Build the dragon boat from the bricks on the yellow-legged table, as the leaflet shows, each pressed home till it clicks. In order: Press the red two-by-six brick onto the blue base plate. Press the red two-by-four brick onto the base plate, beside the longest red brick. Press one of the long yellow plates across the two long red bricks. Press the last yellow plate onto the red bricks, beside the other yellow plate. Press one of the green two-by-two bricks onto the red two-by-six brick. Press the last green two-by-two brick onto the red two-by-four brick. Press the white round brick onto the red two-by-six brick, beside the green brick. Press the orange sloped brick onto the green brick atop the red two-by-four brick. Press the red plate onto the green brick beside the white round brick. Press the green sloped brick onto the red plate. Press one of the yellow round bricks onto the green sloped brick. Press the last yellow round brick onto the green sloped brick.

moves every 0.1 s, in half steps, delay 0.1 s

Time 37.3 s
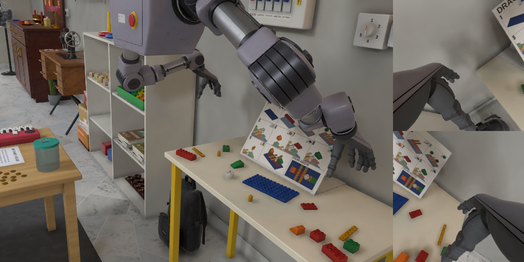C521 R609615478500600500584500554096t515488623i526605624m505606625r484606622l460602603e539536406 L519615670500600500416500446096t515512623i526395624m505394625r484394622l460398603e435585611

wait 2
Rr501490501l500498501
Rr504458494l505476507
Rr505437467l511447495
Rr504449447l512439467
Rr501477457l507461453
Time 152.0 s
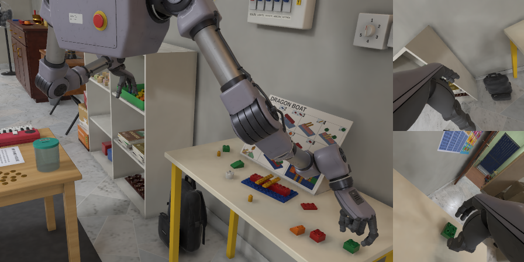C521 R618656460500600500562500421052t515513625i523580626m505581625r489541566l473538559e537571446 L422615659500600500448500415096t515512623i526395624m505394625r484394622l460398603e372585569

hold
R502510500t500501500i500498500m500498500
R502524500t500505500i500495500m500495500
R500530502i500495500m500495500
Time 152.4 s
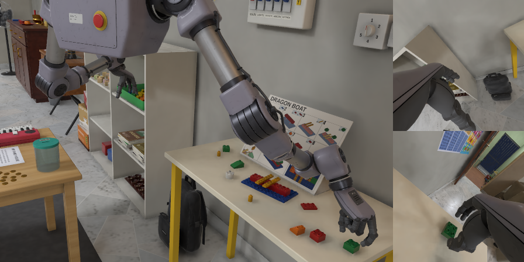C521 R618657460500600500562500421052t515513625i523580626m505580625r489541566l473538559e536572447 L422615659500600500448500415096t515512623i526395624m505394625r484394622l460398603e372585569

R498530502t500504500i499494500m500495500
R500522500t500504500i499494500m500495500
R500516500t500504500i499494500m500495500
R500508500t500504500i499494500m500495500
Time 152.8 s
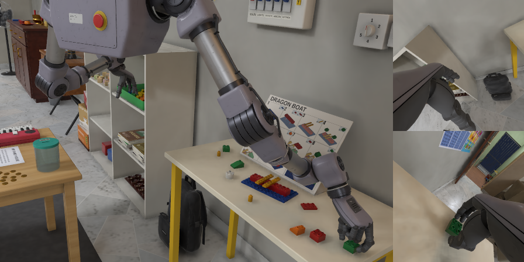C521 R618663461499600500562500421040t515519625i523572626m505574625r489541566l473538559e536575453 L422615659500600500448500415096t515512623i526395624m505394625r484394622l460398603e372585569

R500504500t500505500i499494500m500495500
Rt499505500i499494500m500495500
Rt499500500i500498500m500495500
Rm500495500
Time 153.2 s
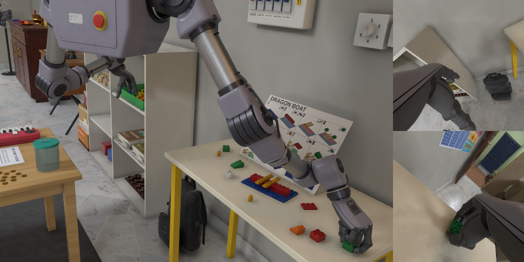C521 R618664461500600500562500421029t515523625i522566626m505568625r489541566l473538559e535576454 L422615659500600500448500415096t515512623i526395624m505394625r484394622l460398603e372585569

Rt501509498i499494498m500497499
Rt503525493i499488496m500492496r500500498l500500498
Rt504537487i499482494m500487493r500500497
R498496502t504539485i498480493m500484493l500500497
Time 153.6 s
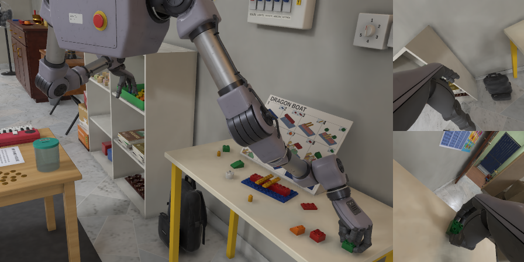C521 R618664461500600500562500421028t515522625i522565626m505565626r489541566l473538559e535576454 L422615659500600500448500415096t515512623i526395624m505394625r484394622l460398603e372585569

R493478514500498500500t504537485r500500497
R486460535m500484493r500500497l500500498
R470458568500498500500l500500498
R456466599500498500500r500500497l500500498
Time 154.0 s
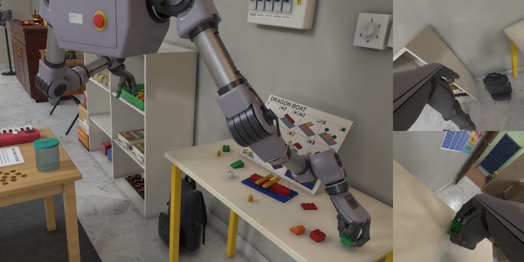C521 R617660464500600500562500422025t514525624i522565626m505566625r489541561l473538556e535575451 L422615659500600500448500415096t515512623i526395624m505394625r484394622l460398603e372585569

R449478613500498500500
R449484619500496500500i498479492r500501497l500501498
R451490615500496502500
R449492619500496502500
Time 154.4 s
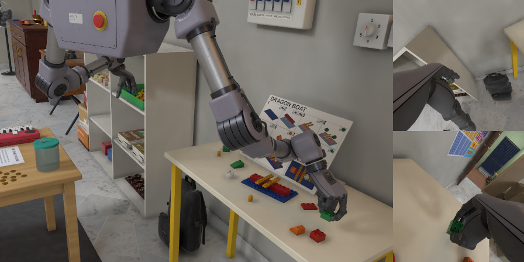C521 R607654486501600500564499423025t514525624i522565626m505566625r488541558l473538554e529581457 L422615659500600500448500415096t515512623i526395624m505394625r484394622l460398603e372585569

R451494617t506536485r500501499l500501498
R449498617500496500500
R449500617
R453504609500496502500
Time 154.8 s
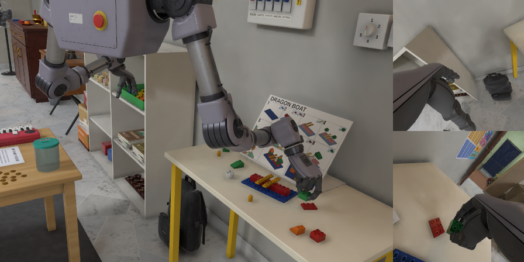C521 R596653512500600500566500425025t515525624i522565626m505566625r488542557l472539552e520589476 L422615659500600500448500415096t515512623i526395624m505394625r484394622l460398603e372585569

R462508593
R472512564502498500500
R486512531
R497510508
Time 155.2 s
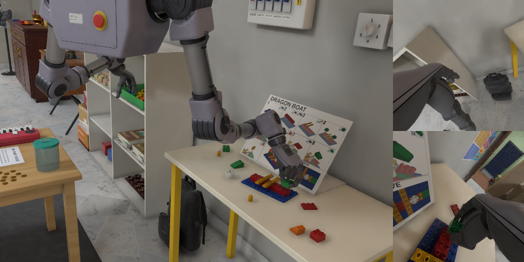C521 R588654532499600500567500426025t515525624i522565626m505566625r488542556l472539551e514591493 L422614660500600500448500415096t515512623i526395624m505394625r484394622l460398603e372585569

hold
hold
hold
hold
hold
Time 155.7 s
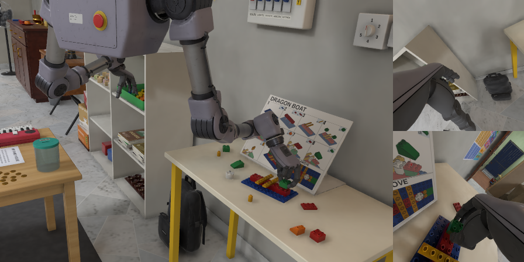C521 R587655533500600500568501426025t515525624i522565626m505566625r488542556l472539551e513590495 L422615659500600500448500415096t515512623i526395624m505394625r484394622l460398603e372585569

R500500498
hold
R500500498
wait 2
R498504500500498498500
R498508502500498496500
R498510502
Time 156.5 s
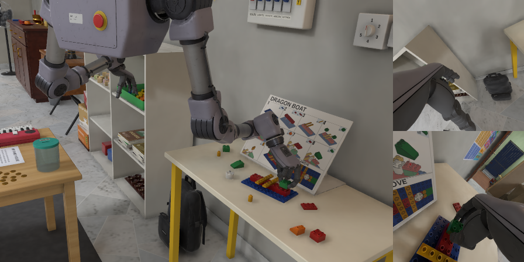C521 R587655532500600500568500427025t515525624i522565626m505566625r488542556l472539551e513591494 L422615659500600500448500415096t515512623i526395624m505394625r484394622l460398603e372585569

R500506502
R500506500
R498506498
R498510498
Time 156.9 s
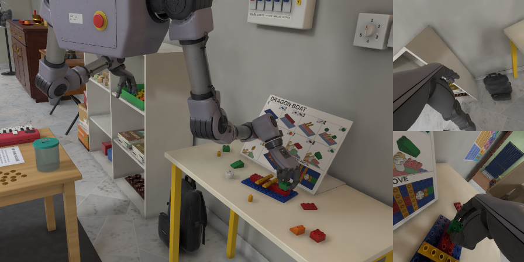C521 R587657533501600500568499427025t515525624i522565626m505566625r488542556l472539551e512591495 L422615659500600500448500415096t515512623i526395624m505394625r484394622l460398603e372585569

R498512498
R496514498500500500500
R494518496
R494516496
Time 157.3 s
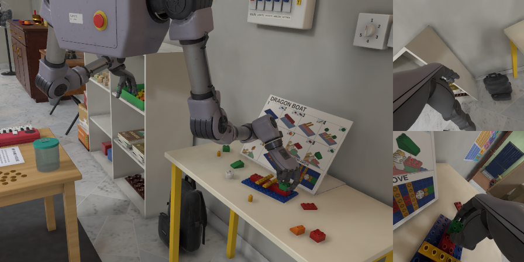C521 R587658533502600500568499427025t515525624i522565626m505565625r488542556l472539551e512591495 L422615659500600500448500415096t515512623i526395624m505394625r484394622l460398603e372585569

R494518496
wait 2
R496510498
R496504498
R498502500
hold
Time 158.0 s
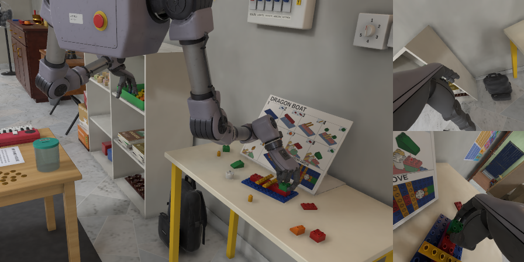C521 R587658533502600501568499427025t515525624i522565626m505565625r488542556l472539551e512591494 L422615659500600500448500415096t515512623i526395624m505394625r484394622l460398603e372585569

hold
R496506498
R496508498
R494512496502500498500
R494516496
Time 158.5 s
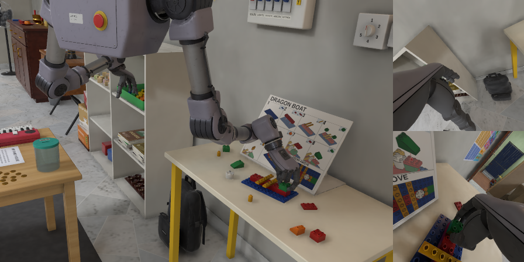C521 R587658533502600501568499427025t515525624i522565626m505565625r488542556l472539551e512591495 L422614659500600500448500415096t515512623i526395624m505394625r484394622l460398603e372585569

R492520495504500498500t504536486r500501499l500501500
R490522493506500496500
R490522493506500496500
R490522493504500496500
